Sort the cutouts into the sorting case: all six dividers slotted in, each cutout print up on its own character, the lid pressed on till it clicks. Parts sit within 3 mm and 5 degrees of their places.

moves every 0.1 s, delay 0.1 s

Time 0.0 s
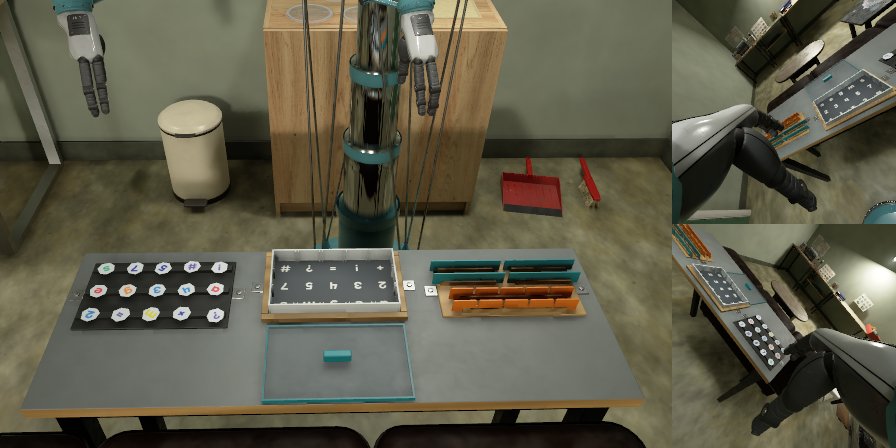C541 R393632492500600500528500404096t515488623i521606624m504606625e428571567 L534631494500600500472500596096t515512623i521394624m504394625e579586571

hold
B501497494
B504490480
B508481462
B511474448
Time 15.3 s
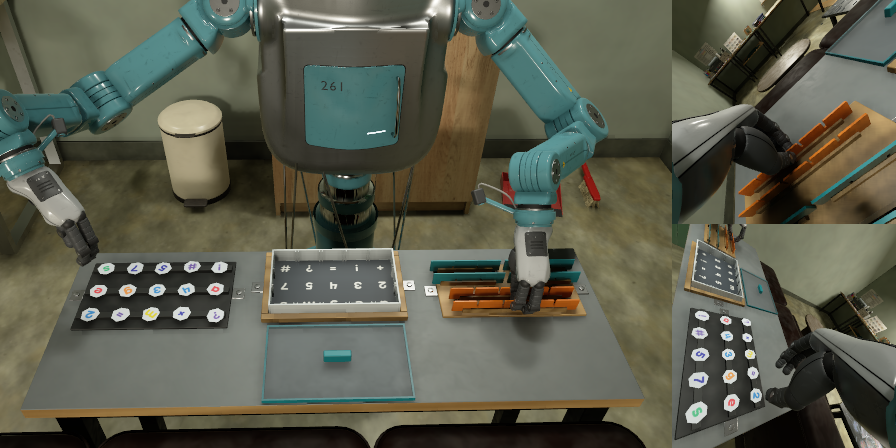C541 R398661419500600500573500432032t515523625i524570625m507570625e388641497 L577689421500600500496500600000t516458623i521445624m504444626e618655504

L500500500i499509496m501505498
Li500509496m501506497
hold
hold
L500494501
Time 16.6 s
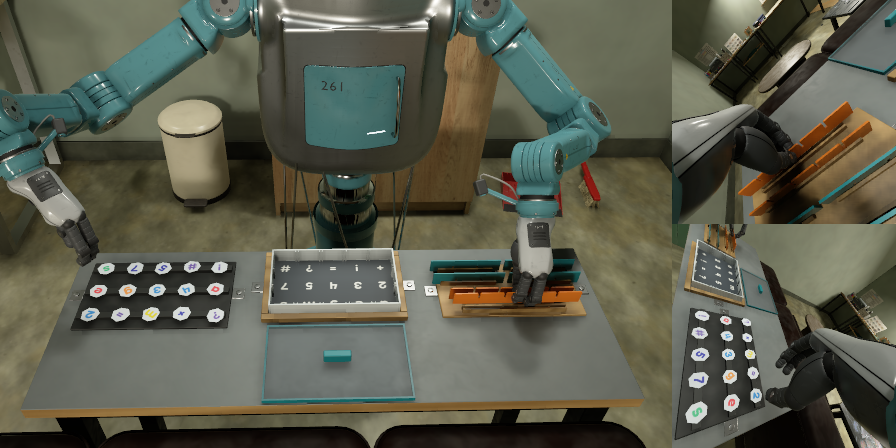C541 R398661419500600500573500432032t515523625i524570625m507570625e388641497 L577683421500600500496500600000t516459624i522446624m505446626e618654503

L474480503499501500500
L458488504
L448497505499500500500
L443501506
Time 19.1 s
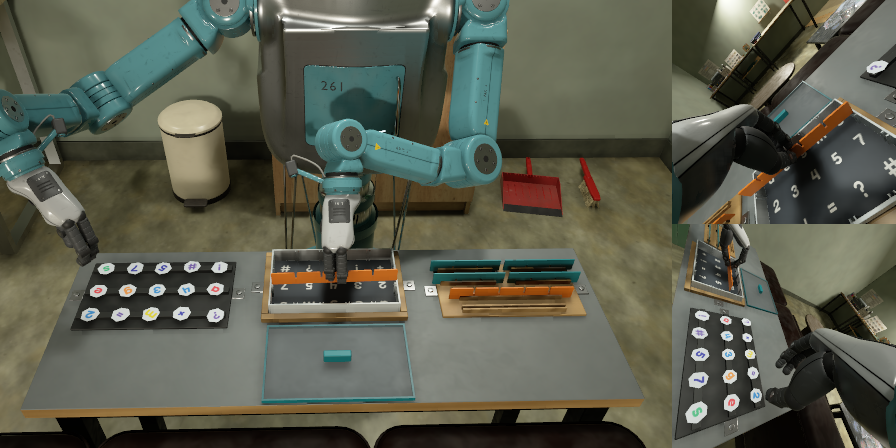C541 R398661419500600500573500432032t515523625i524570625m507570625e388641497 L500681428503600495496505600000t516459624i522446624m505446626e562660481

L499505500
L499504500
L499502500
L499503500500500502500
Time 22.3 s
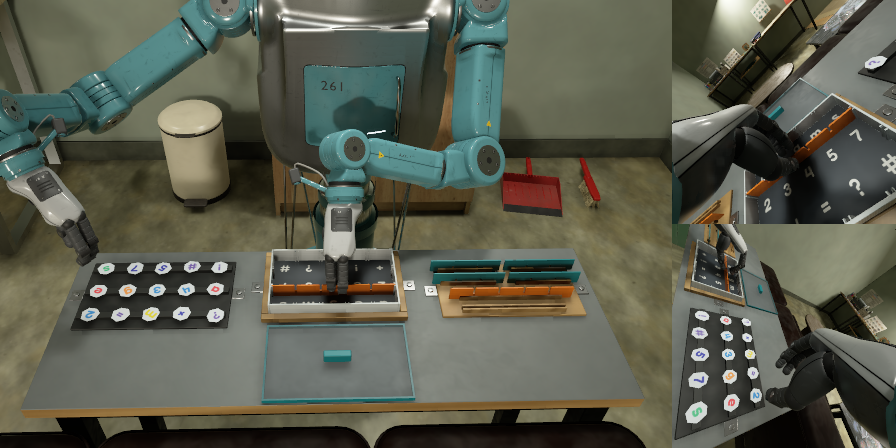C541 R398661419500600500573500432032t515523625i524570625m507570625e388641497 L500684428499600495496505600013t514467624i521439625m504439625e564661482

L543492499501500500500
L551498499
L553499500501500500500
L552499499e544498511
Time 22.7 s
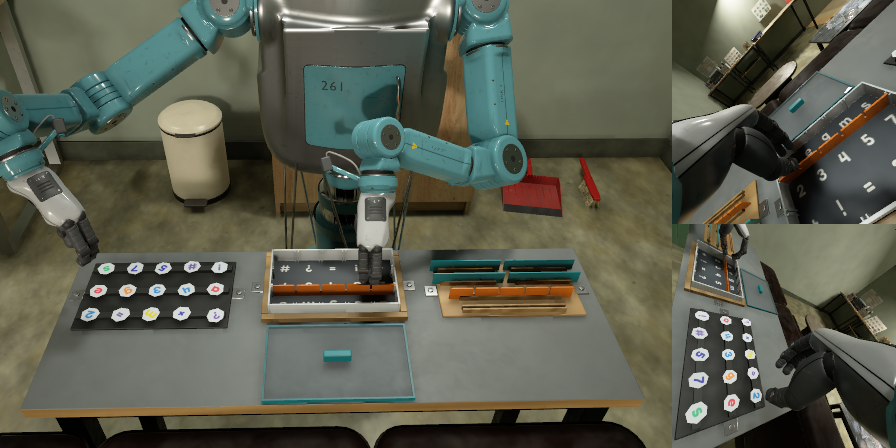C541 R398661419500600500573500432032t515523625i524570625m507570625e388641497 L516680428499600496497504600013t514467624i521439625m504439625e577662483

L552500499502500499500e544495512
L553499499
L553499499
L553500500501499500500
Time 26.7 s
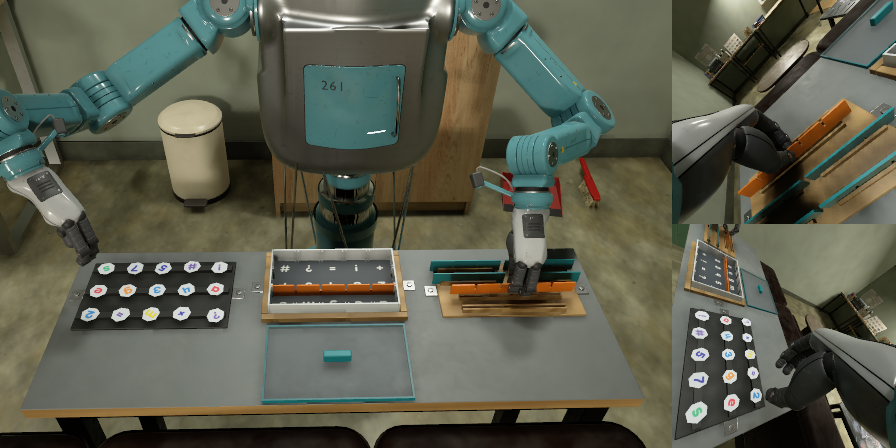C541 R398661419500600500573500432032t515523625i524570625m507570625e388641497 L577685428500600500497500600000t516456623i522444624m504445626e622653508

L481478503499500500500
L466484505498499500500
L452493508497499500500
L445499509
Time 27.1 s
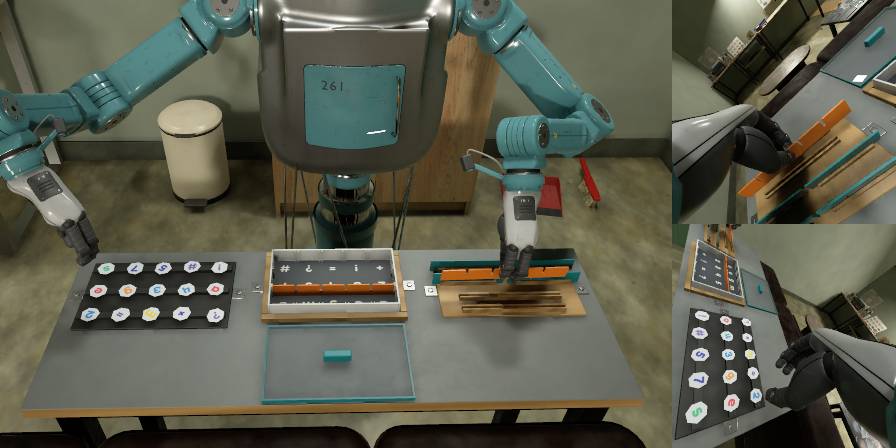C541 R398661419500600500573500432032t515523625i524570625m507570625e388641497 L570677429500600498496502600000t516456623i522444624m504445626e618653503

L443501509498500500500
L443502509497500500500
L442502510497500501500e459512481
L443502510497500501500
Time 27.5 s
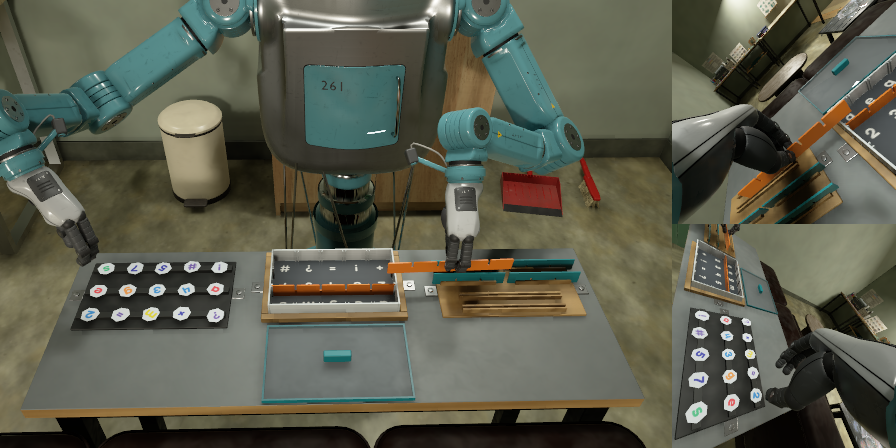C541 R398661419500600500573500432032t515523625i524570625m507570625e388641497 L546677432500600494496506600000t516456623i522444624m504445626e603661494

L443502510
L443502509498499500500
L443501509497499500500
L447501509497500501500e456501491
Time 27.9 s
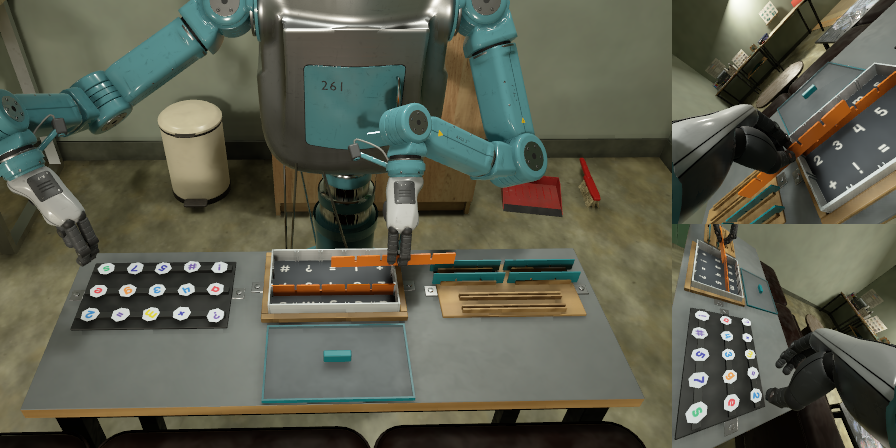C541 R398661419500600500573500432032t515523625i524570625m507570625e388641497 L522678436499600491495509599000t516456623i522444624m504445626e583664488

L453501508498500501500e462498493
L464503506499500500500
L475505504499500500500
L486506503
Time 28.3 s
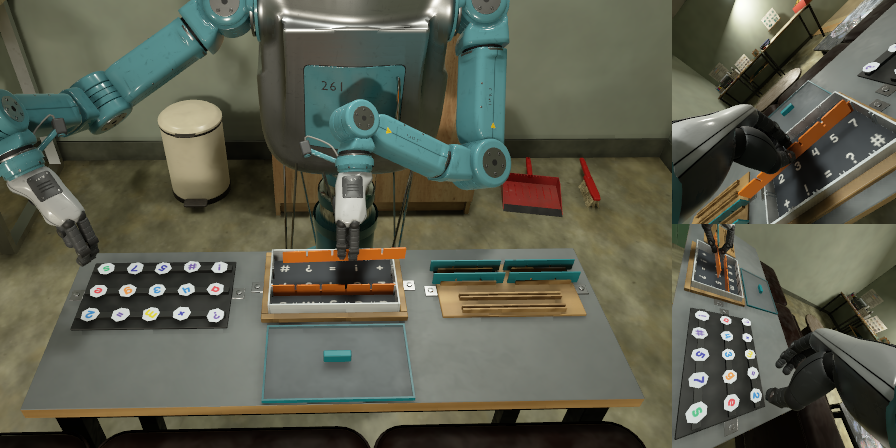C541 R398661419500600500573500432032t515523625i524570625m507570625e388641497 L502679439499599488494512599000t516456623i522444624m504445626e567664485

L494503501499500501500
hold
hold
hold
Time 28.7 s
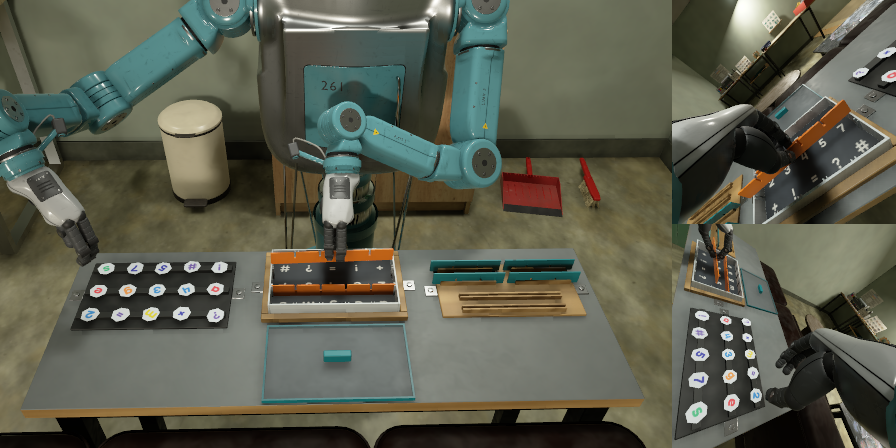C541 R398661419500600500573500432032t515523625i524570625m507570625e388641497 L499680440499599487494513599000t516456623i522444624m504445626e564665485

hold
L501503501500503497500
L501506501499505494500
L501506500499504496500
L500504499
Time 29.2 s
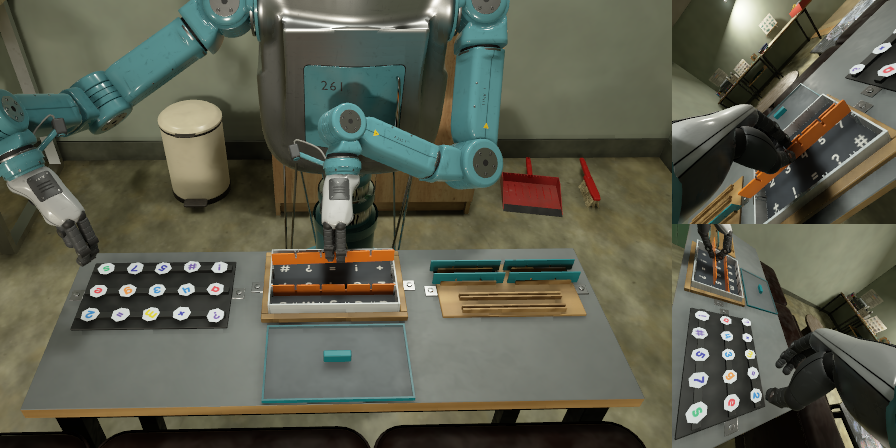C541 R398661419500600500573500432032t515523625i524570625m507570625e388641497 L499681440502599486498514599000t516456623i522444624m504445626e564664485

L500504500
L499505500
L499504500
L498503500
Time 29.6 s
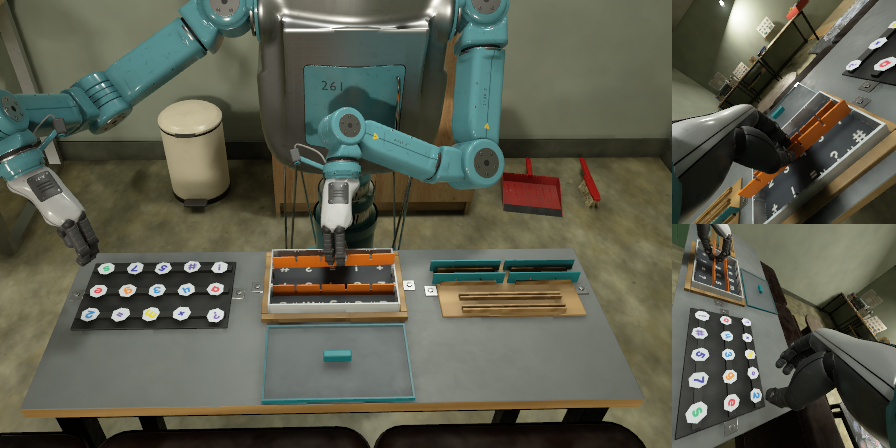C541 R398661419500600500573500432032t515523625i524570625m507570625e388641497 L499683440503599486500514599000t516456623i522444624m504445626e565665486

L499503501500500502500
L501505501500500503500
hold
L500501500500500501500
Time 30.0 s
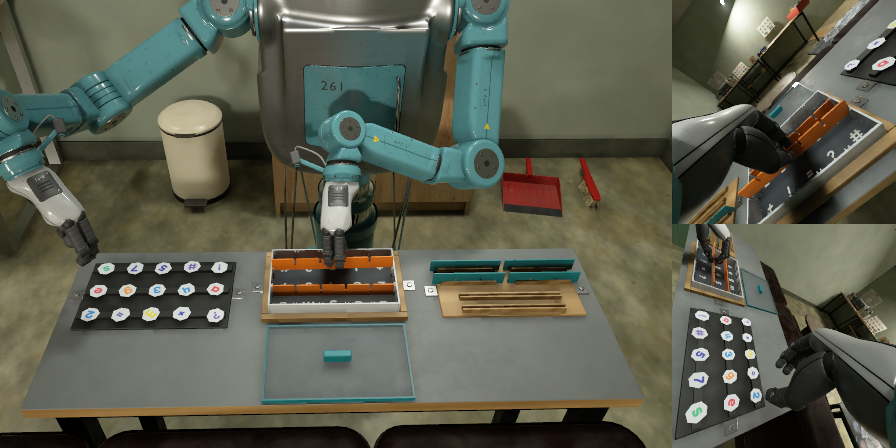C541 R398661419500600500573500432032t515523625i524570625m507570625e388641497 L499685440501599486499514599000t516456623i522444624m504445626e566666487

hold
L500500500
hold
L501502500
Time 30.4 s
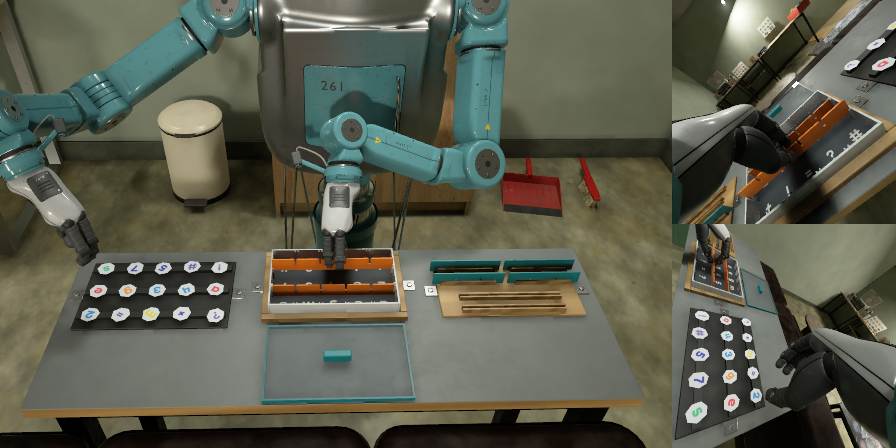C541 R398661419500600500573500432032t515523625i524570625m507570625e388641497 L499685440500599486499514599000t516456623i522444624m504445626e566666487

L501505499
L501509499
L500513500500500501500
L500512500
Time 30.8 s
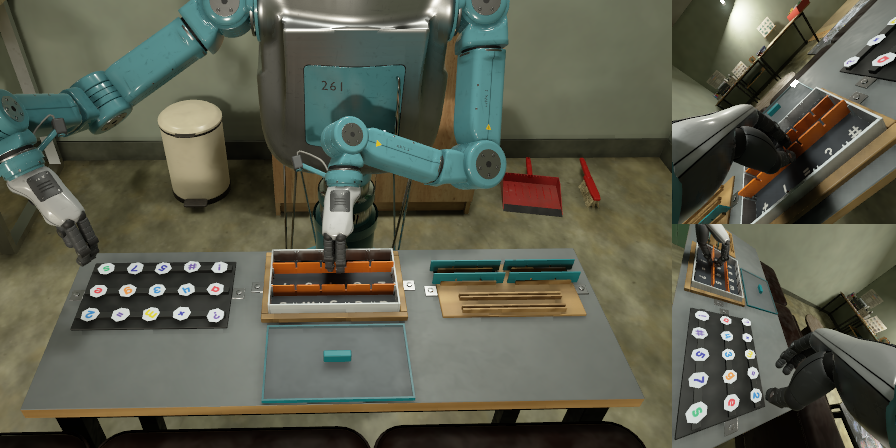C541 R398661419500600500573500432032t515523625i524570625m507570625e388641497 L499688440500599486499514599000t516456623i522444624m504445626e567667488

hold
L500501500
hold
hold
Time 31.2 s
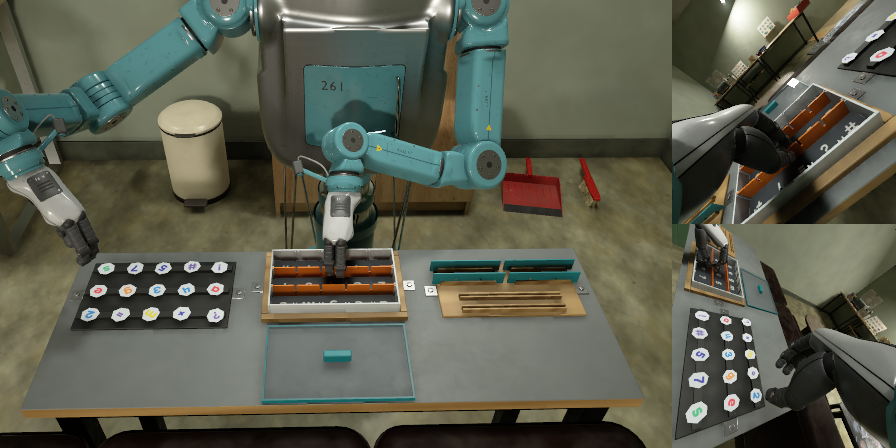C541 R398661420500600500573500432032t515523625i524570625m507570625e388641497 L499690440499599486499514599000t516456623i522444624m504445626e567668489

Lt498508501i499496500m500495500
Lt499507500
Li499496500
Lt499509501i500496500m500497500
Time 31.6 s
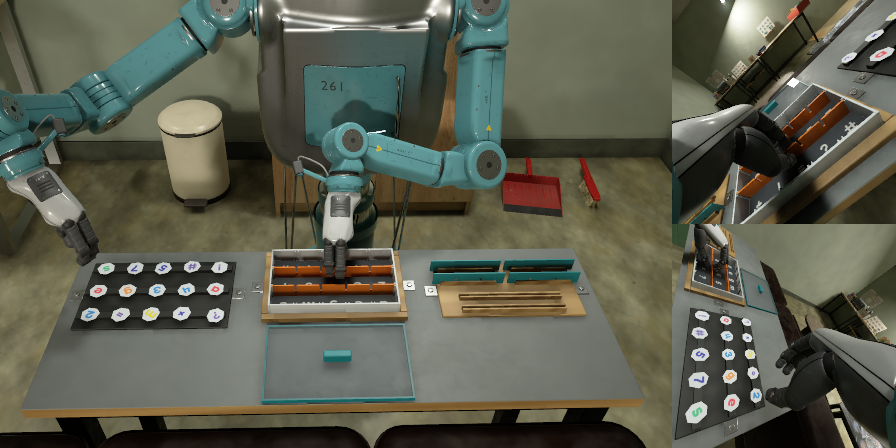C541 R398661419500600500573500432032t515523625i524570625m507570625e388641497 L499690440499599486499514599005t515462623i521441624m504441626e567668489

Lt499506501
Lt499503501i501499501
hold
hold
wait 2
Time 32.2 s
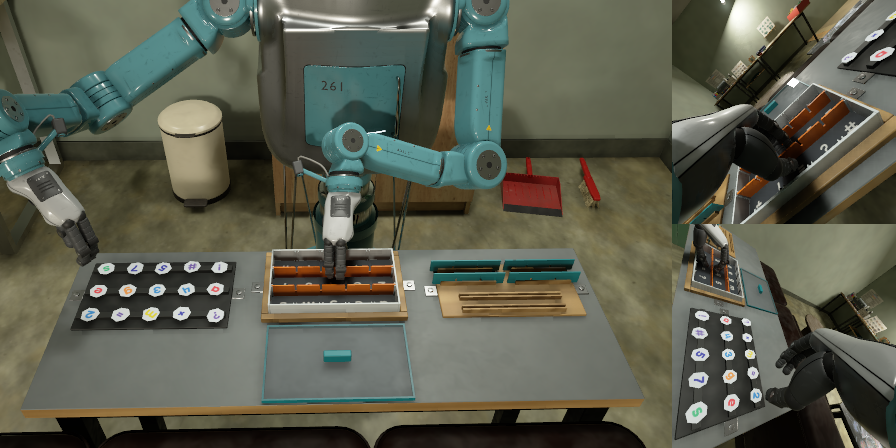C541 R398661419500600500573500432032t515523625i524570625m507570625e388641497 L499690440499599486499514599013t514467624i521439625m504439626e567668489

L500492500
L501484500
L507477499501500500500e502492490
L516476499502500500500
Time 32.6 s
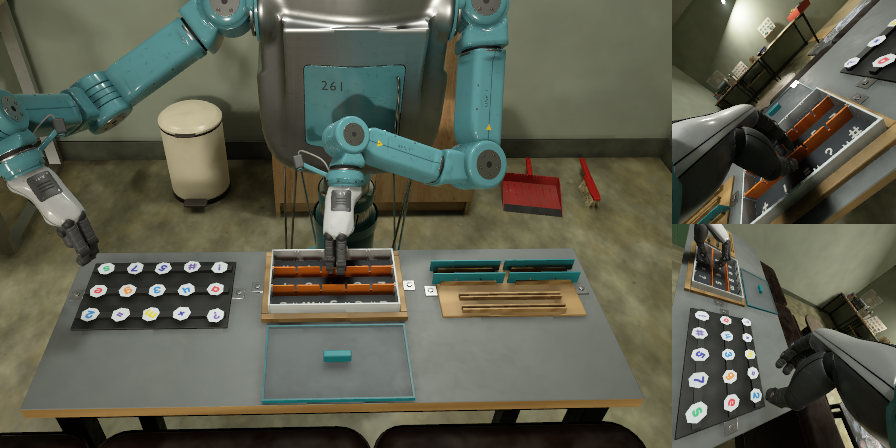C541 R398661419500600500573500432032t515523625i524570625m507570625e388641497 L499686440499599486499514599013t514467624i521439625m504439626e567667488

L532483497503500499500
L547493497503499499500
L555498496503499500500
L556499496504499500500e548496511
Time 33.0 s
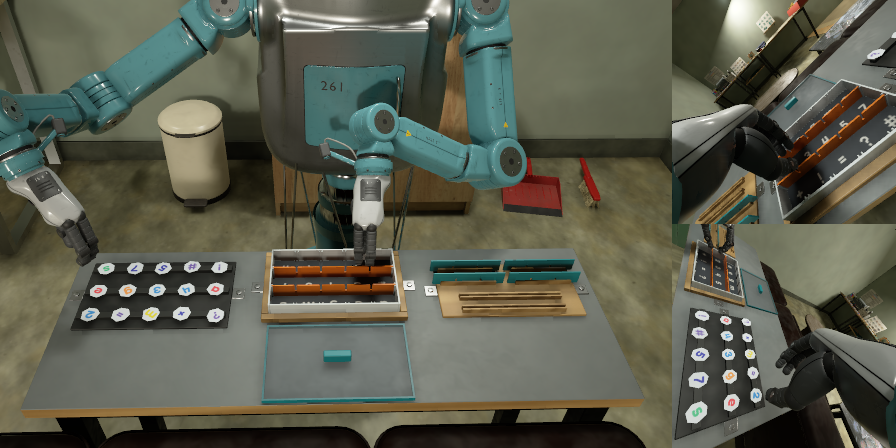C541 R398661419500600500573500432032t515523625i524570625m507570625e388641497 L514680439499599489499511599013t514467624i521439625m504439626e576665487

L555499496504499499500e548492512
L555499496504499499500e547491515
L556499496503499500500e546490518
L556500496503499500500
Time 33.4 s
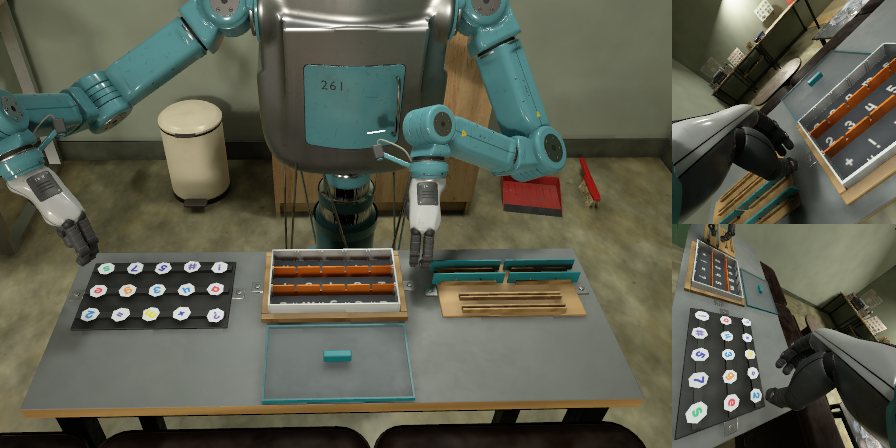C541 R398661420500600500573500432032t515523625i524570625m507570625e388641497 L538679438500600495498505600013t514467624i521439625m504439626e596663492

L554502496503499500500
L548505496503499499500
L530515497503500499500
L512525499502500500500
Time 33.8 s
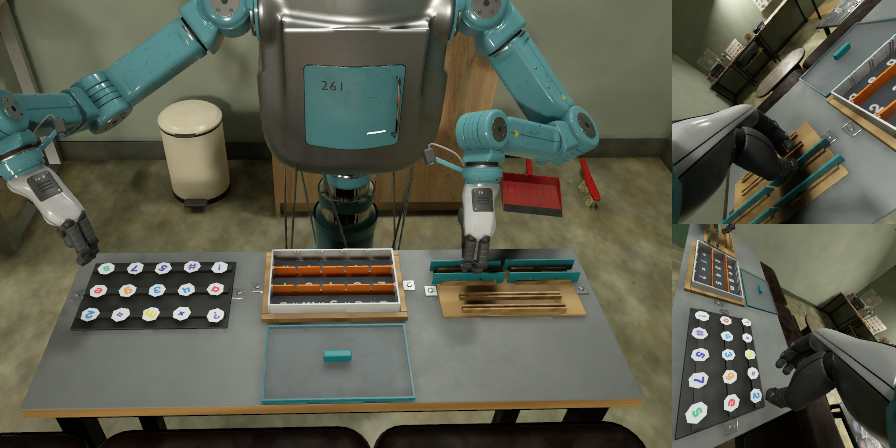C541 R398661420500600500573500432032t515523625i524570625m507570625e388641497 L559681436500600499497501600013t513467624i521439625m504439626e613658501

L502524500
L500516500
L500508500
hold
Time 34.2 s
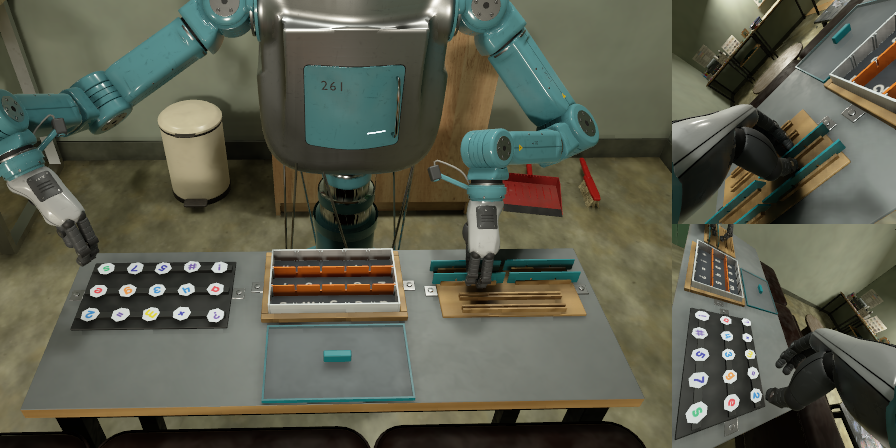C541 R398661420500600500573500432032t515523625i524570625m507570625e388641497 L560689436500600500497500600013t513467624i521439625m504439626e615659506

hold
hold
L499499500
L499498500500499500500
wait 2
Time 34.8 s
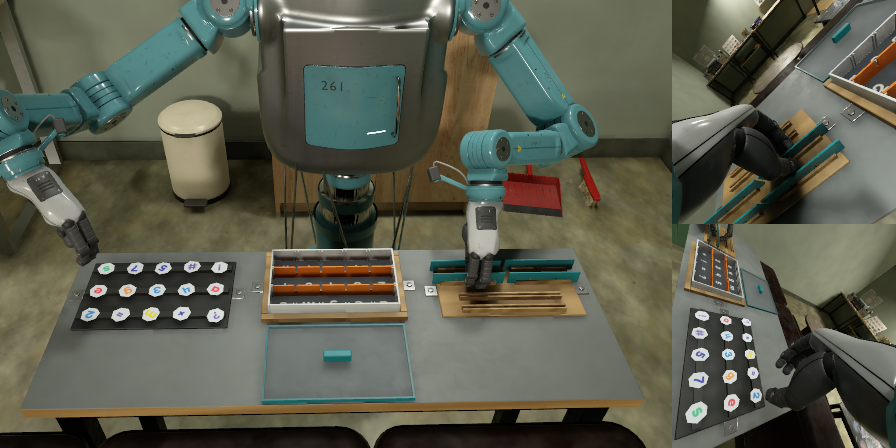C541 R398661419500600500573500432032t515523625i524570625m507570625e388641497 L560689436500600500496500600013t513467624i521439625m504439626e615659506

hold
Lt501489498i500507498m500505500
hold
Lt501489498i500507498m500506499
Lt501492498i499506498
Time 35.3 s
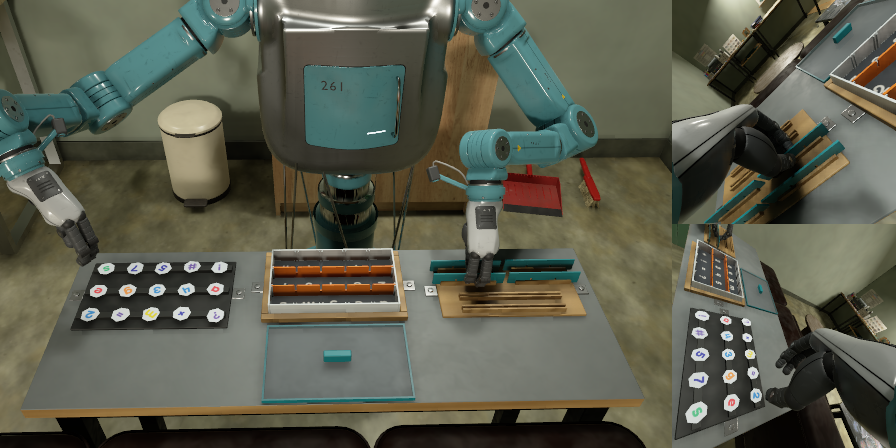C541 R398661419500600500573500432032t515523625i524570625m507570625e388641497 L560689436500600500496500600000t514459623i522444624m504443626e614659506

Lt502489497m500503499
Lt503488496i499506499m500504499
Lt503486495m500506499
Lt504484493m500507498
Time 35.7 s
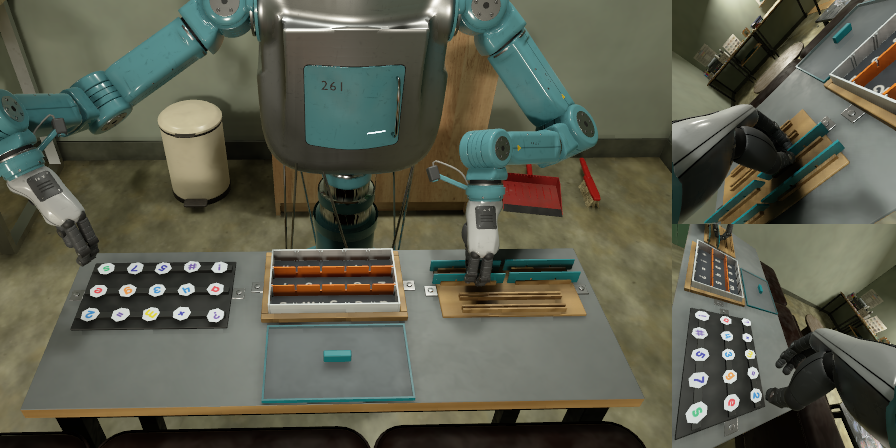C541 R398661420500600500573500432032t515523625i524570625m507570625e388641497 L560689436500600500496500600000t515457623i521444624m504444626e614659506

Lt504483492i500509496m500508497
Lt504482492m500508496
hold
hold
L500494500
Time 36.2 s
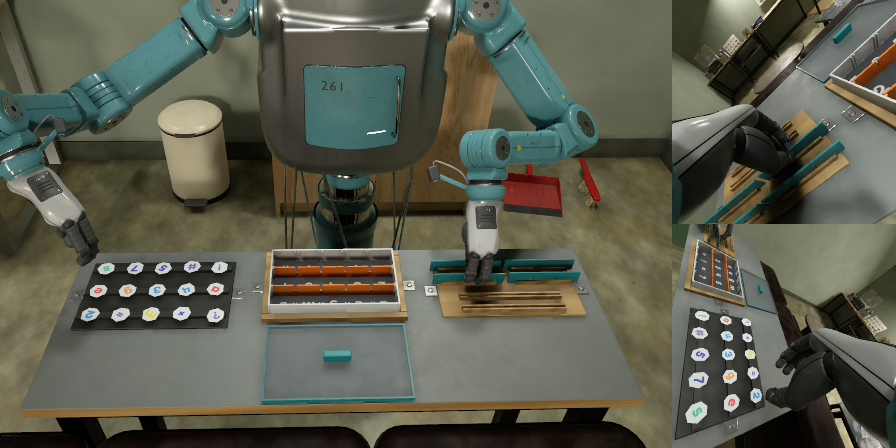C541 R398661420500600500573500432032t515523625i524570625m507570625e388641497 L560689436500600500496500600000t515457623i522445624m503444626e615659506

L500489500
L500491500t501495498m501501498
Lt502492497m502502498
L500500500t502489496
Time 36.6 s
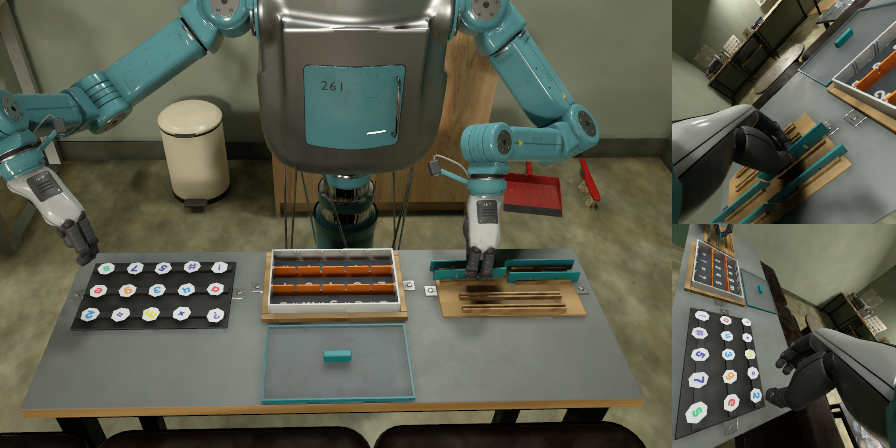C541 R398661420500600500573500432032t515523625i524570625m507570625e388641497 L560686436500600500496500600000t515457623i522445624m504444626e615658505

Lt503486495m501505498
Lt504485494m500506497
L500494500t504485494m499508497
L500485500500501500500
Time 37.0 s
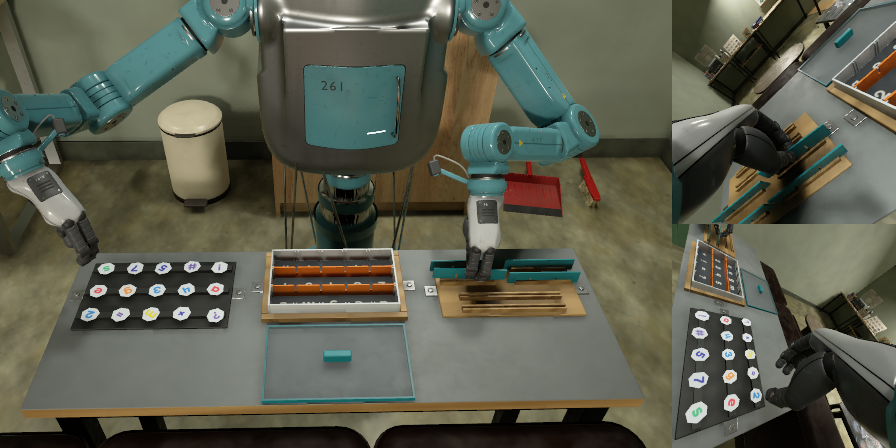C541 R398661419500600500573500432032t515523625i524570625m507570625e388641497 L560686436500600500496500600000t516457623i522445624m505444626e615658505

L497479500500505500500
L493478500500512500500
L484483499499518501500
L471491498499520501500
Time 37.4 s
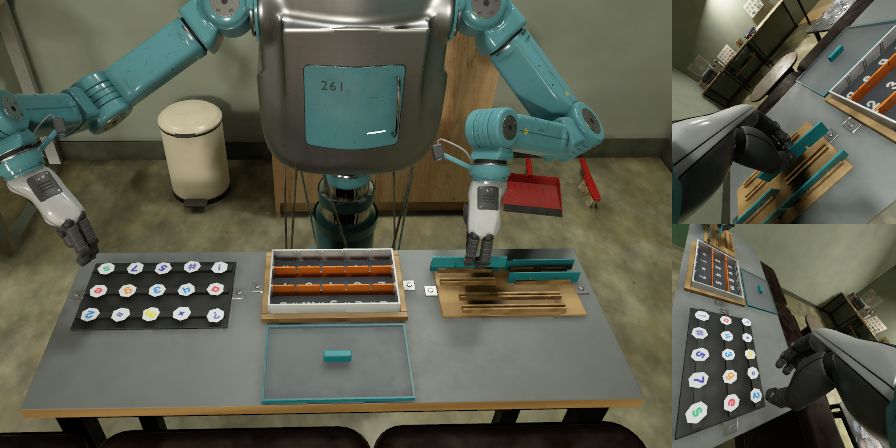C541 R398661419500600500573500432032t515523625i524570625m507570625e388641497 L558677436500600500507500600000t516457623i522445624m504445626e615656502

L462498498500520501500e487500484
L460501498500520501500e485501484
L462501499499520502500e485501485
L463501499499520502500
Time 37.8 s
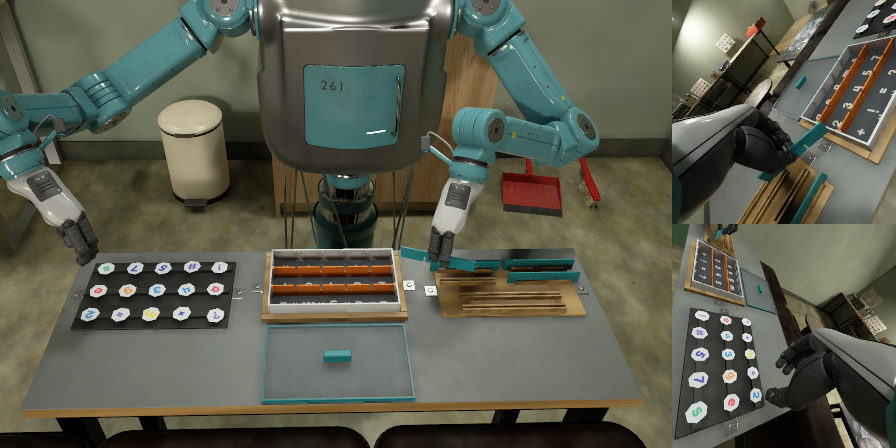C541 R398661419500600500573500432032t515523625i524570625m507570625e388641497 L543676435498600499536501593000t516457623i522445624m504445626e611655496

L463501499499520501500
L462500498499519501500
L462501498499519502500
L462501499499520502500
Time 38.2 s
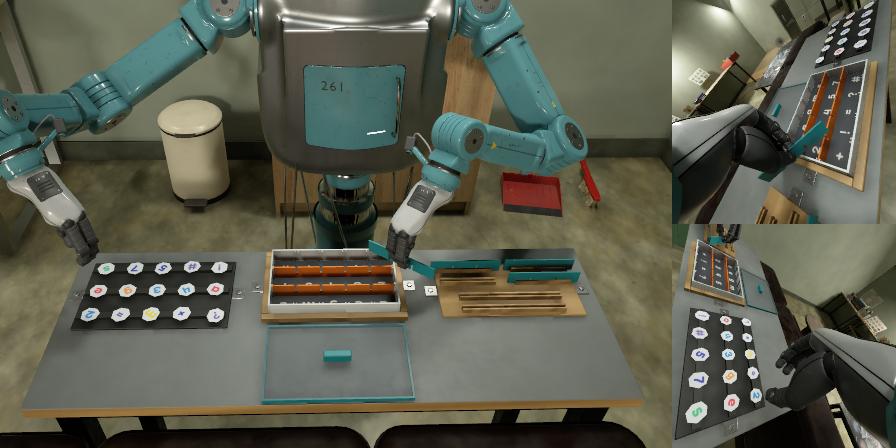C541 R398661420500600500573500432032t515523625i524570625m507570625e388641497 L527677435497600499561503579000t516457623i522445624m504445626e603656489

L463501499499520502500
L463501498499520501500
L463501498499520501500
L462501498499519501500
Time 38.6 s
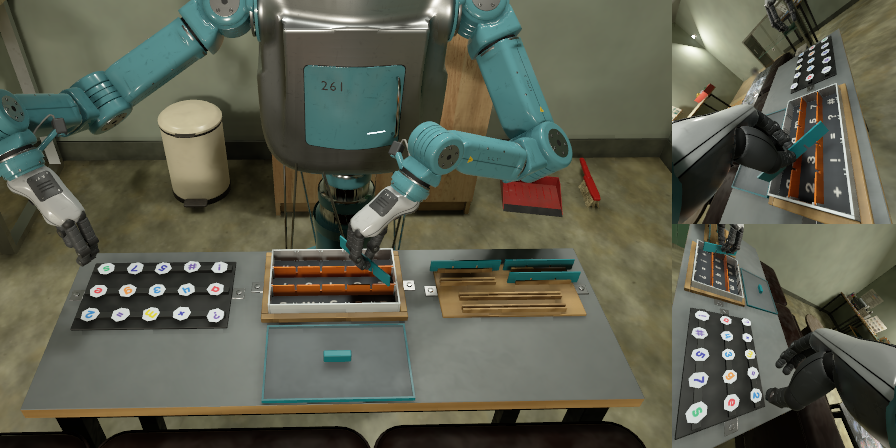C541 R398661419500600500573500432032t515523625i524570625m507570625e388641497 L511677434495600499581505558000t516457623i522445624m504445626e594655482

L462501499500519502500
L463501499500520502500
L463501498499519501500
L463501498499517501500
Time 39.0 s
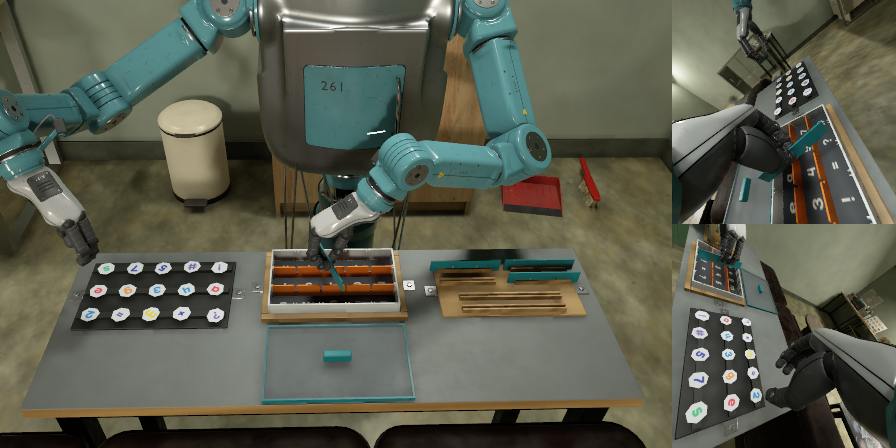C541 R398661419500600500573500432032t515523625i524570625m507570625e388641497 L495678433493600501594507533000t516457623i522445624m504445626e582652476

L469502499499515501500
L478504499499512501500
L488505499499508501500
L495503500
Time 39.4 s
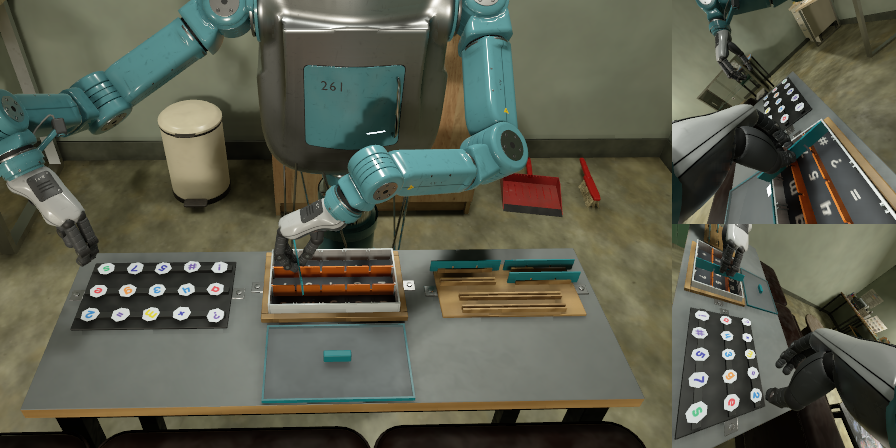C541 R398661419500600500573500432032t515523625i524570625m507570625e388641497 L483679433492600501599508513000t516457623i522445624m504445626e570649472

hold
L500500500500500500500
hold
hold
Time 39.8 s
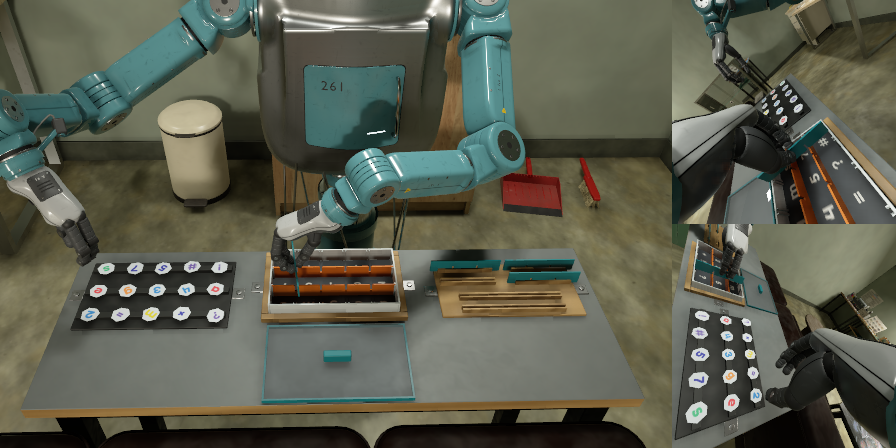C541 R398661420500600500573500432032t515523625i524570625m507570625e388641497 L483680433492600501599508511000t516457623i522445624m504445626e568649472

L500502499498507501500
L501505498495512502500
L501505498496509502500
L501505499
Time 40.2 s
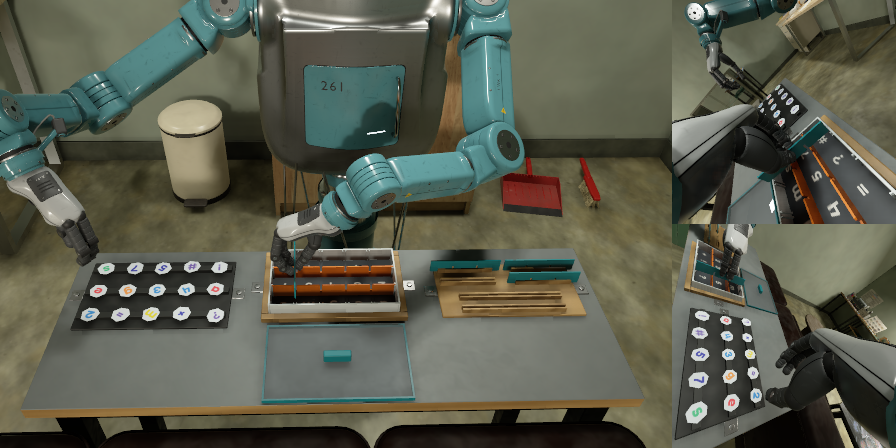C541 R398661419500600500573500432032t515523625i524570625m507570625e388641497 L483681432490599497599510500000t516457623i522445624m504445626e568649472

L500504501
L500505501
L500504501
L500503501
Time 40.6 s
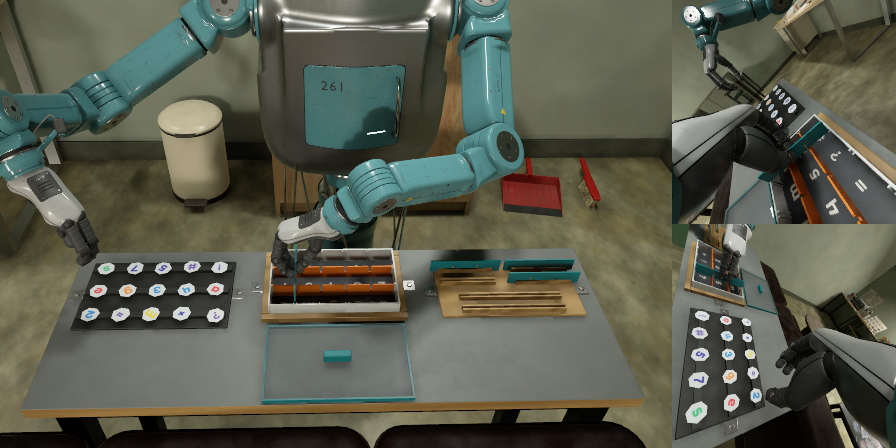C541 R398661419500600500573500432032t515523625i524570625m507570625e388641497 L483683432489599497599511499000t516457623i522445624m504445626e568650472

L500503500503500500500
L500505499505500500500
L500503499504500500500
L500501500
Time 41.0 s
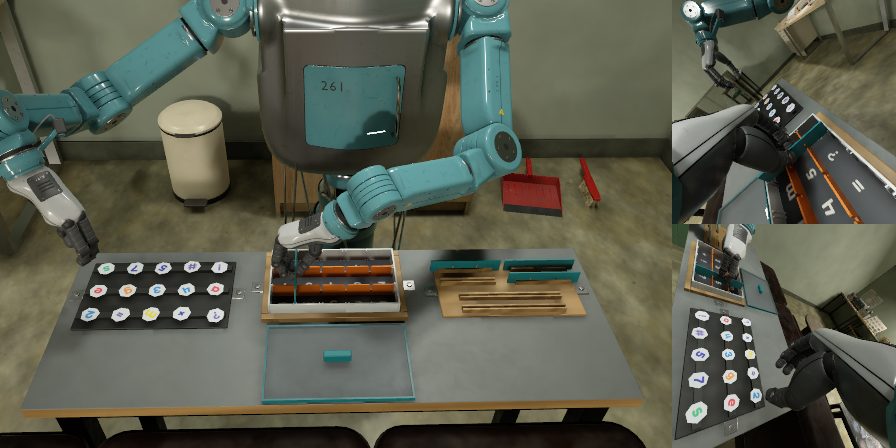C541 R398661419500600500573500432032t515523625i524570625m507570625e388641497 L483684432489599502599511500000t516457623i522445624m504445626e567650472

hold
hold
L500504499501501500500
L500508499
L500511499501500500500
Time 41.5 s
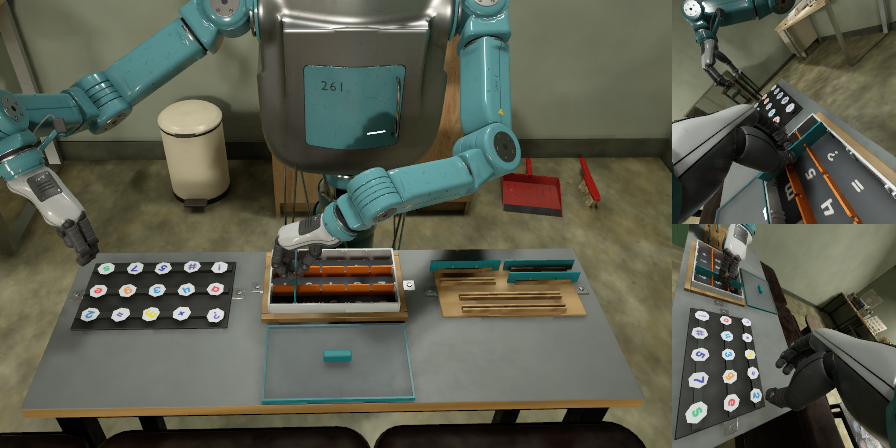C541 R398661419500600500573500432032t515523625i524570625m507570625e388641497 L483685432489599503599511499000t516457623i522445624m504445626e566650472

L500513500
L500509500
hold
hold
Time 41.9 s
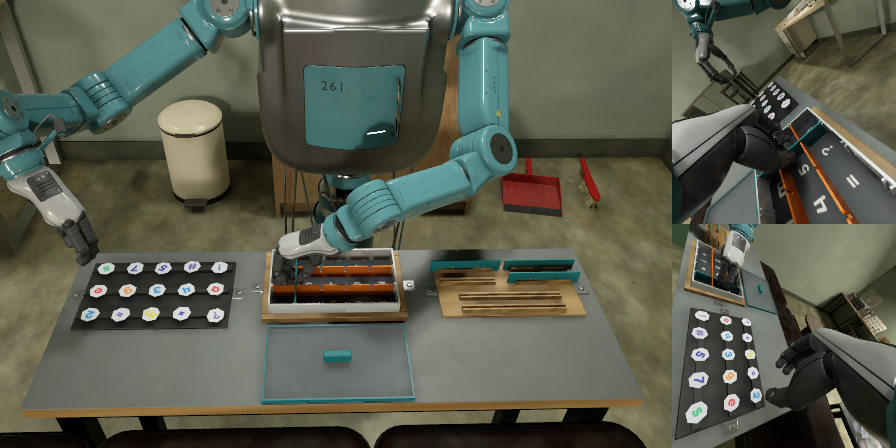C541 R398661420500600500573500432032t515523625i524570625m507570625e388641497 L483689432489599504599511499000t516457623i522445624m504445626e566651473

Lt499509501i500496500m500495500
Lt500507500
Lt501507500i499495500
Lt500509501i499496500m500495500
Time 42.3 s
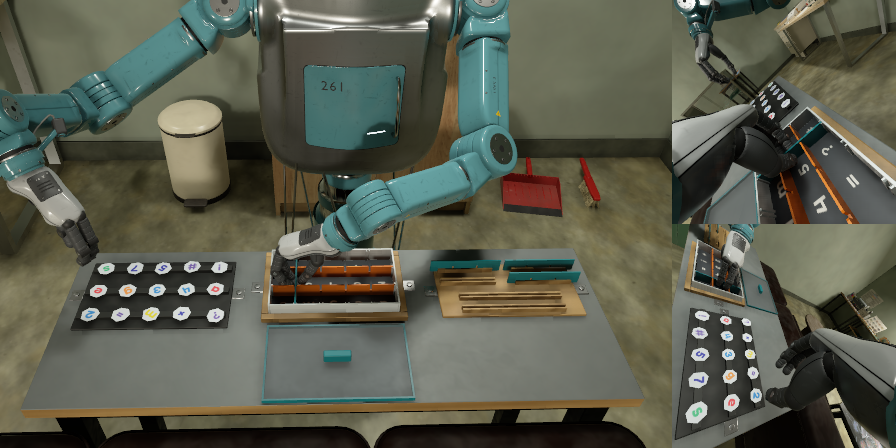C541 R398661419500600500573500432032t515523625i524570625m507570625e388641497 L483689432489599504599511499006t516463623i522442624m504441625e566651473

Lt499506501i500496500m500498500
Lt499503501i501498499m500499500
Lm500501500
Lt500499500i501500500
hold
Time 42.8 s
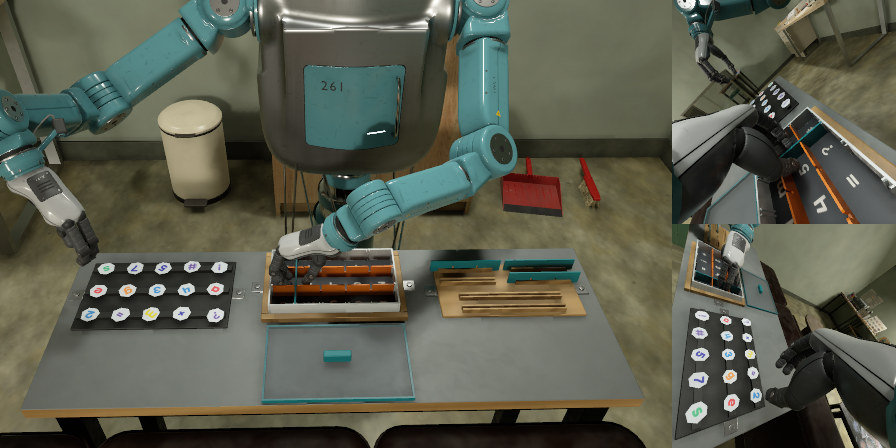C541 R398661419500600500573500432032t515523625i524570625m507570625e388641497 L483689432489599504599511499014t515468624i523438623m504439625e566651473

hold
L500493500
L500485500
L503478500500495500500i499501501
L508477501501490499500i499502501
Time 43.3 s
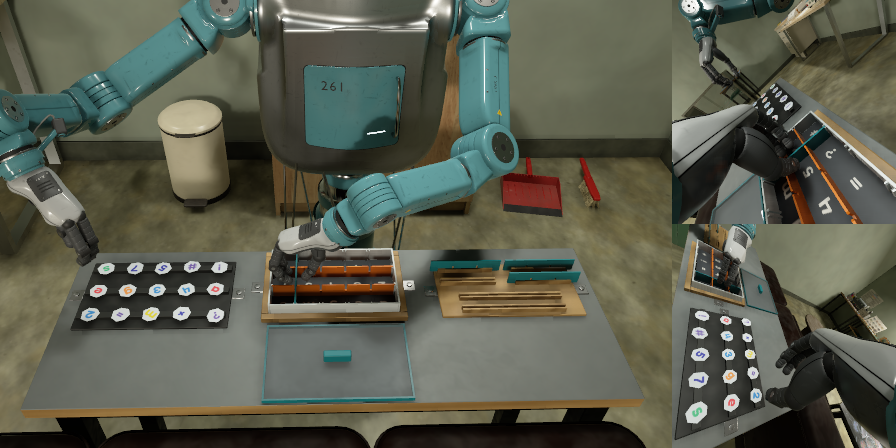C541 R398661419500600500573500432032t515523625i524570625m507570625e388641497 L483685432489599504599511500014t515468624i523438624m504440625e566650473

L524484501501486499500
L539492502501484499500
L547498502501482499500
L548499502501482498500i499500501
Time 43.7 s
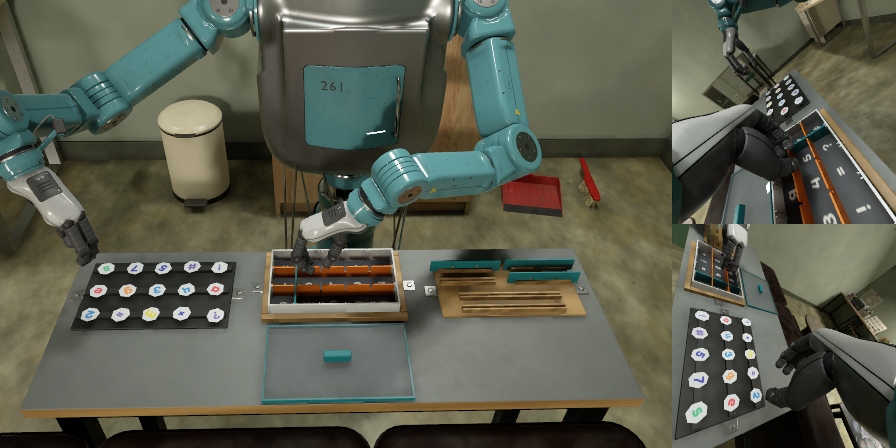C541 R398661419500600500573500432032t515523625i524570625m507570625e388641497 L495679433490599502597509521013t515468624i522440625m504440625e577651474

L548500503501482498500e544503518
L549500503501481499500
L549500502501481499500
L548500502501482498500
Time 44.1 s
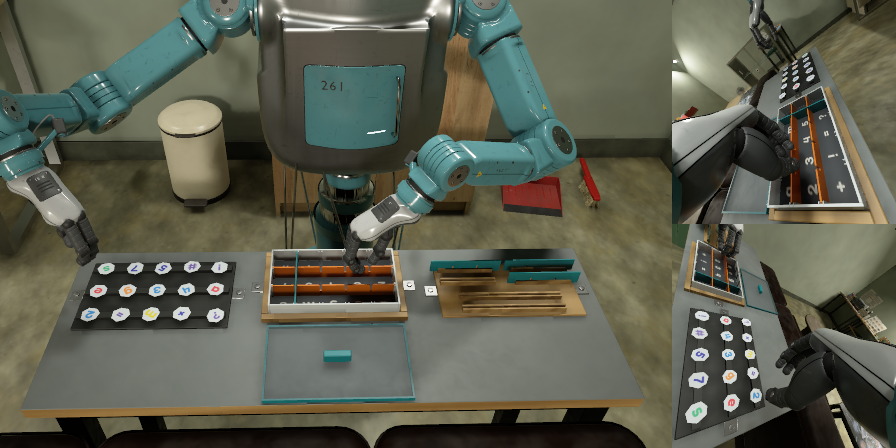C541 R398661420500600500573500432032t515523625i524570625m507570625e388641497 L515679434491600501588507547013t515468624i521439626m504440625e595653482

L548500502501482498500
L548500502501481498500
L548500502501481498500
L548500502501482498500
